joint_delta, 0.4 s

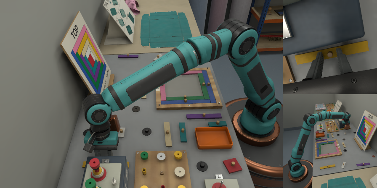R joints -27 28 76 14 69 113, 834 451 25, 0 25 -97, 100 -1 0, 30. Camera 638 907 767, 7 -74 -67, -100 -3 -6

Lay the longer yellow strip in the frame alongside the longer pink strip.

R500501499500501500470
